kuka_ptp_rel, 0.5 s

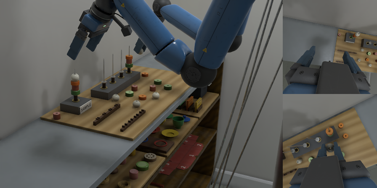R joints 29 4 106 1 -81 -2, 501 -448 168, 43 -22 -87, -45 -89 0, 27. L joints -12 13 122 0 -105 0, 549 118 308, 49 -10 -87, -21 -98 0, 94. Torso joints 803. Base. Camera 108 1289 651, 20 -91 -36, -97 -22 2

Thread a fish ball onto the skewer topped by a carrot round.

R: PTP_REL {A1 0.20, A2 10.71, A3 -8.15, A4 0.09, A5 -2.54, A6 -0.13}
R: GRIP(24.4)
L: PTP_REL {A1 0.02, A2 -0.06, A3 0.13, A4 0.02, A5 -0.04, A6 -0.01}
